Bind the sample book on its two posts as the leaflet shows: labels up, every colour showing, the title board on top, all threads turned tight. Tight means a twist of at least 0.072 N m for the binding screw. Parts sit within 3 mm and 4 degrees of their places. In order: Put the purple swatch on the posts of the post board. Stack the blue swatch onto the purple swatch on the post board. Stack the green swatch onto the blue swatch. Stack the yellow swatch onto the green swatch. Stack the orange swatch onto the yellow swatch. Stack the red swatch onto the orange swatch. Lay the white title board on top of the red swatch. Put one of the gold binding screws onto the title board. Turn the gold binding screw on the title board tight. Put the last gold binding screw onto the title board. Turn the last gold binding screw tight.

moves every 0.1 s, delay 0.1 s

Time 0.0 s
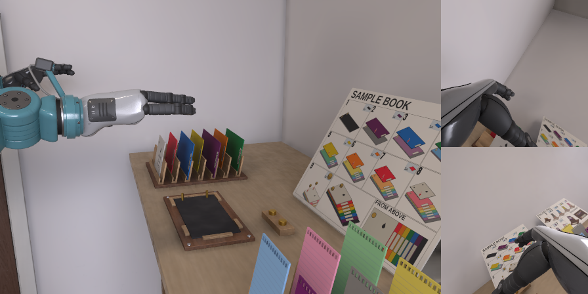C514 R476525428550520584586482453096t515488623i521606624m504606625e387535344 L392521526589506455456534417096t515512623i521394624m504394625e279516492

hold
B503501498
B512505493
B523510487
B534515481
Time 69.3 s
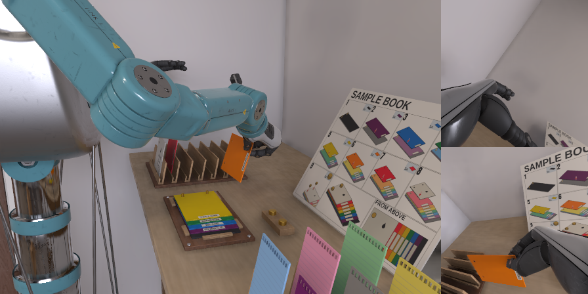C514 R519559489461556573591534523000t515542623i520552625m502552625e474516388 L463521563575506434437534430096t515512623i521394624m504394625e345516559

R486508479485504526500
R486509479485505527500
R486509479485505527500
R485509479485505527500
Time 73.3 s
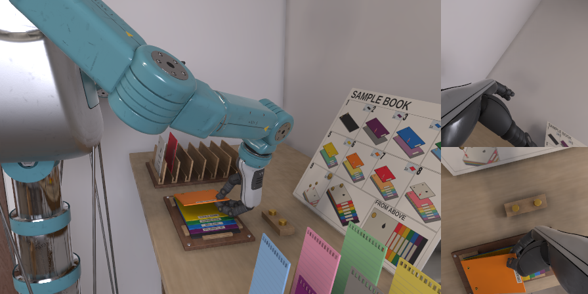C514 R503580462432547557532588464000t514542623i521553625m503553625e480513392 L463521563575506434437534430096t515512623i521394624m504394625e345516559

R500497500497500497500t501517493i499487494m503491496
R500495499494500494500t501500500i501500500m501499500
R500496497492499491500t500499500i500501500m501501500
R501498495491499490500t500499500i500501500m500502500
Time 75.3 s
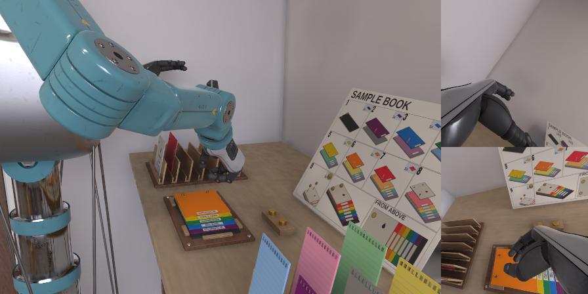C514 R495564469450553568581556517014t515532624i521562625m504561625e467509368 L463521563575506434437534430096t515512623i521394624m504394625e345516559

R483495535516493487500
R482495543510497489500
R480494553504501491500
R480493558499503493500
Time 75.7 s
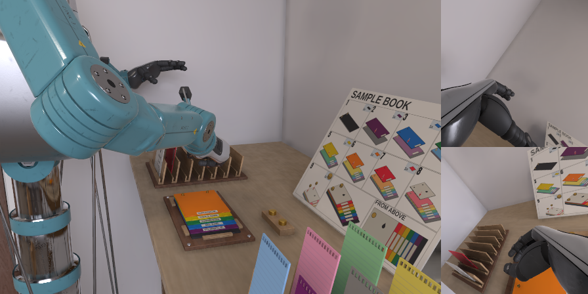C514 R487561484452546574587532537014t515532624i521562625m504561625e463517374 L463521563575506434437534430096t515512623i521394624m504394625e345516559

R482493559497505494500
R483494558496506494500
R483497553497505494500e480521555
R485500546498504495500
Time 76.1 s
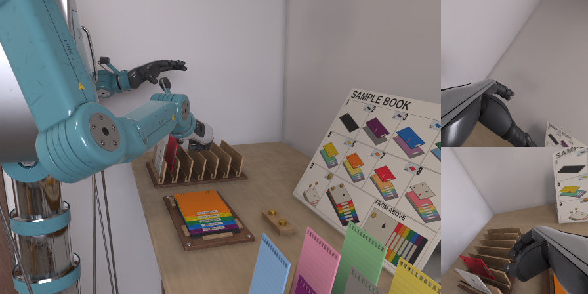C514 R480559509460552575592525531014t515532624i521562625m504562625e453533396 L463521563575506435437534430096t515512623i521394624m504394625e345516559

R489504532
R493506518499501499500
R497504507
R499501502
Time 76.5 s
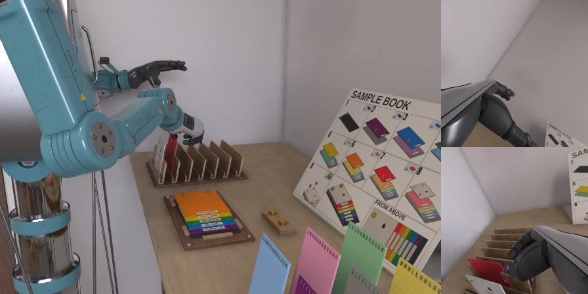C514 R475560524466556576594521527014t515532624i521562625m504562625e447537411 L463521563575506435437534430096t515512623i521394624m504394625e345516559

hold
hold
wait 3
R495507509
R491513518500500499500
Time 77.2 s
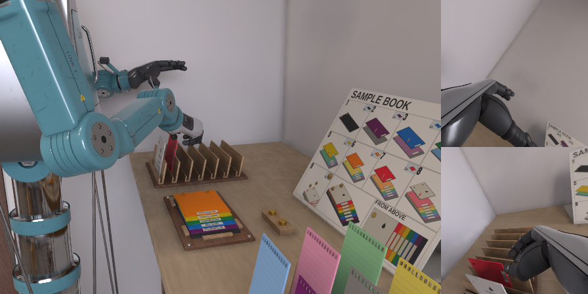C514 R475561524466556576594521527014t515532624i521562625m504562625e447537411 L463521563575506435437534430096t515512623i521394624m504394625e345516559

R490515520
R491513517
R494509512
R496506508
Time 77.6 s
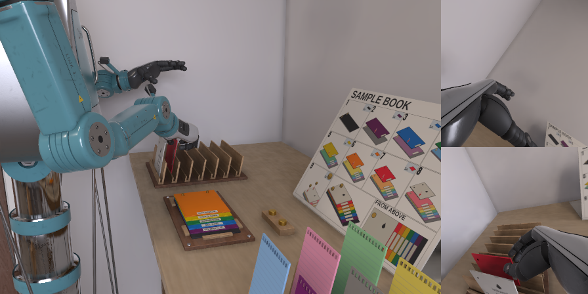C514 R471566532466556576594521527014t515532624i521562625m504562625e443538418 L463521563575506435437534430096t515512623i521394624m504394625e345516559

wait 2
R500500500
hold
Rt500502500i500499500m500498500
Rt500504500i500497500m500495500
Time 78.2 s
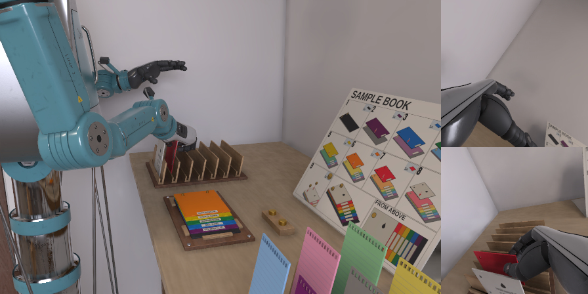C514 R470568534466556576594521527014t515532624i521562625m504561625e442538421 L463521563575506434437534430096t515512623i521394624m504394625e345516559

hold
Rt500504500i500497500m500495500
Rt500503500i500497500m500495500
Rt500503500i500497500m500495500
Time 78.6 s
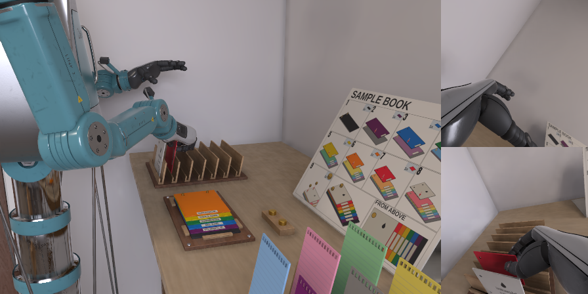C514 R470568534466556576594521527006t515537624i521559625m504556625e442538421 L463521563575506434437534430096t515512623i521394624m504394625e345516559

Rt500503500i500496500m500495500
Rt500502500i500496500m501500500
Rt500499500i500496500
Ri500496500
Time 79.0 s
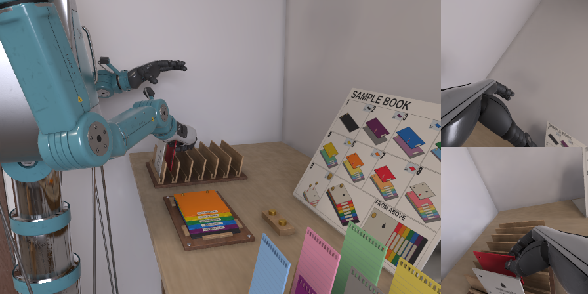C514 R470568534466556576594520527001t515538625i521554625m504554626e442538421 L463521563575506434437534430096t515512623i521394624m504394625e345516559

Rt500507498i500497499m500496499
Rt502523491i499489495m500492496
Rt504535482i499481489m500488493
Rt505537479i498478487m501486492
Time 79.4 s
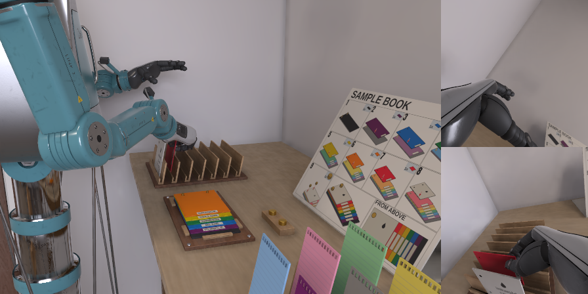C514 R470568534466556576594521527000t515540624i520552625m504552625e442538421 L463521563575506434437534430096t515512623i521394624m504394625e345516559

Rt505535480
hold
Ri498479488
R501497498
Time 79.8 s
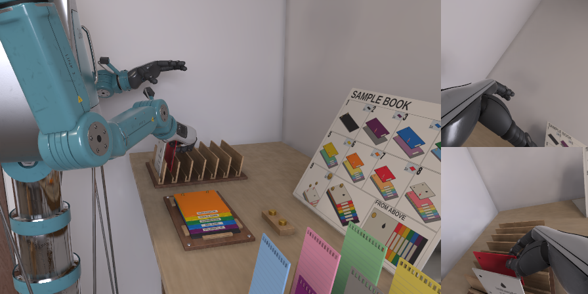C514 R470568534466556576594520527000t515541623i521552624m502552625e442538421 L463521563575506434437534430096t515512623i521394624m504394625e345516559

R502494495
R507488485
R511483473e514497473
R516479459
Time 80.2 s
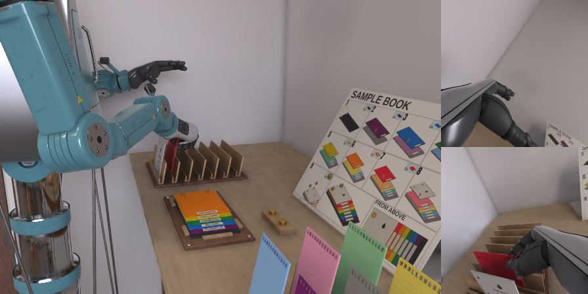C514 R472564529466556576594520527000t515541623i521552624m502552625e443538418 L463521563575506434437534430096t515512623i521394624m504394625e345516559

R519478451500500501500
R520483450498500505500
R519489454494501510500
R518498460490503517500
